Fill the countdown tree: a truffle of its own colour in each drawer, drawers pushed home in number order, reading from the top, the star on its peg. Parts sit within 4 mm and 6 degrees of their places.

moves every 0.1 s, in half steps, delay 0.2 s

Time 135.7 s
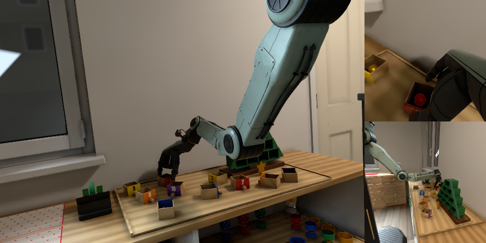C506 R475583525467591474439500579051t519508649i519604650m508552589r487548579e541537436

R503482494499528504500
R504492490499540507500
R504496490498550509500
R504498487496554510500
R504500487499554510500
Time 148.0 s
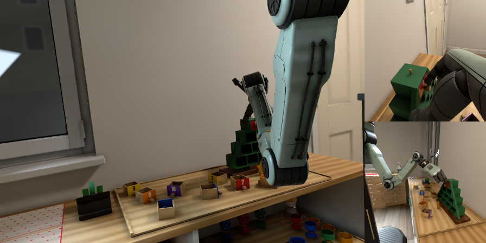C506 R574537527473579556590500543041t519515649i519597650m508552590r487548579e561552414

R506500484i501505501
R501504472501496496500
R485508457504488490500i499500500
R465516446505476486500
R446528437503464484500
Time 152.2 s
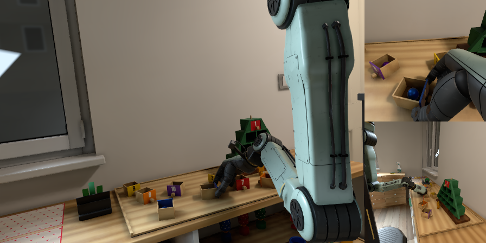C506 R523588480439579498497500600034t519520649i519593650m508552590r487548579e558560366

Rt501514498i502486498m500500498r500500499
Rt502529494i504473494m500499496r500500496
Rt504539489i506463489
R500494500501500501500t503538489m500500496r500500496
R501484499500500503500t503539488i505461487m500500496r500500497
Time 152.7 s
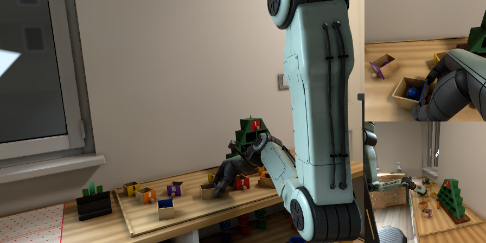C506 R523588480439579498497500600030t520522649i520589650m508552588r487548578e558560366

R507468501500504503500m500500496r500500497
R516452503500510503500t504539488m500500496r500501497
R537442510500522503500m500500496r500501497
R564438515499536501500
R585440523500546500500m500500497r500501497
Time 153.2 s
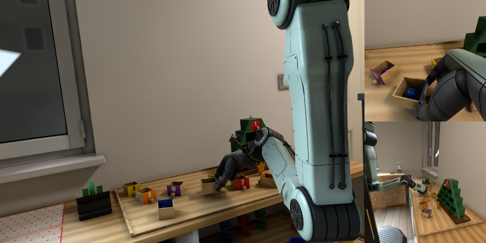C506 R525581480437578501501500600028t519523649i519589650m508552581r487549572e558560366

R595444532500552500500
R600452539500556500500m500501498r500501498
R601458543500558500500
R600462548499560499500m500502499r500502499
R597464553500560497500
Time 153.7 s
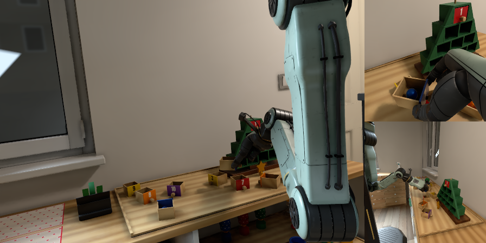C506 R548566489443577528544500590028t519523649i519589650m508552577r487550569e558560367

R592464557501558499500
R586462557499554499500
R569466552499546499500
R545472546500536497500
R520482537500524497500
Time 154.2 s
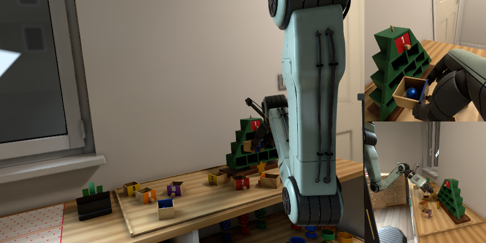C506 R575555504465577553584501555029t519523649i519589650m508554576r487552568e560560383

R501494528
R494500519
hold
hold
R500500500
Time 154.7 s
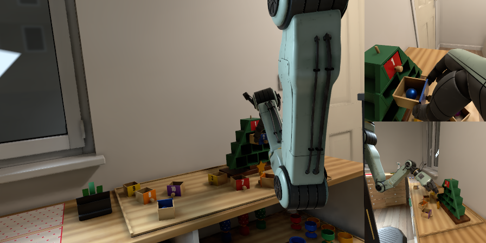C506 R581551513476578558592500538029t519523649i519589650m508554576r487552568e561558395

hold
R497500503501502501500
R491500510
R488498519501502499500
R490498523501502499500
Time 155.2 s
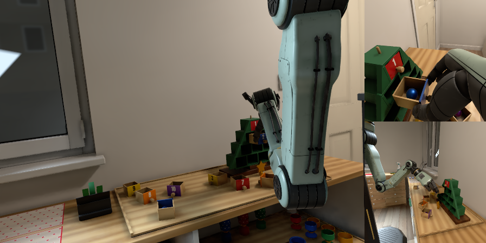C506 R581551514476577558593500538029t519523649i519589650m508554576r487552568e561558395

R488500525
R488500525
R490500526
R490502526
R490502523
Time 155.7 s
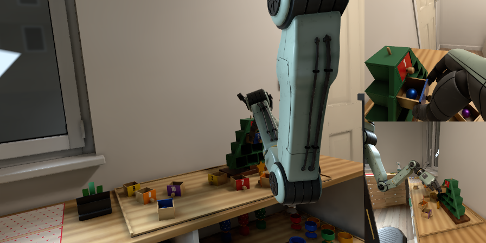C506 R578551520477577559593500537029t519523649i519589650m508554576r487552568e560557400

R491500519
R494498513
hold
hold
hold
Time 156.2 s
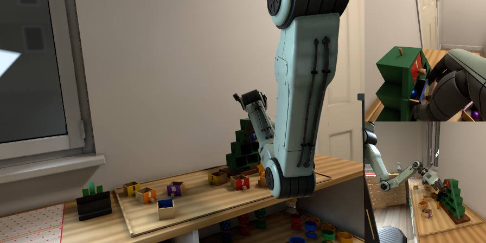C506 R575552526477577559593500537029t519523649i519589650m508554576r487552568e559555405

Rt501520496i503479496
Rt501500500i500499500
Rt500499500i500501500
hold
Rt500501500i500501500
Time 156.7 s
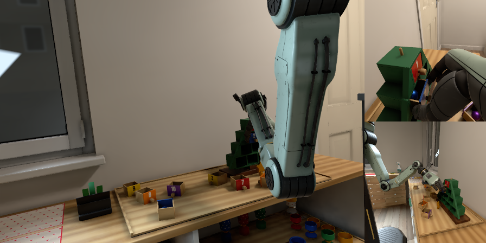C506 R575552526477577559593500537031t519522649i519590650m508554576r487552568e559555404

Rt500499500
Rt500496500i500504500m500500501r500500501
Rt500491500i500508500m500499506r500498505
Rt500494500m500498509r500499506
Rt500497500i500503500m500498509r500499506
